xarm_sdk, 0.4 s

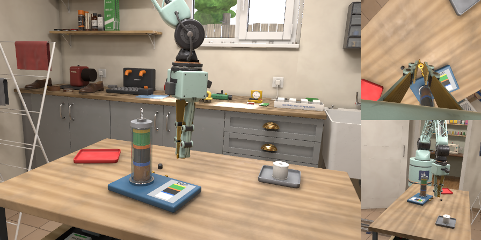R 842 -113 939, -2 0 -100, 24 -97 0, 18. Base. Camera 689 -975 1220, 16 96 -21, 99 -16 3
arm.set_servo_cartesian([841.7, -112.6, 939.1, -179.8, 1.4, 13.8])
arm.set_gripper_position(85)
base.move(0.0, 0.0, 0.0)

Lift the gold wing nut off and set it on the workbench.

arm.set_servo_cartesian([851.1, -107.5, 883.2, -180.1, -0.1, 15.8])
arm.set_gripper_position(0)
base.move(0.1, 0.1, 0.0)
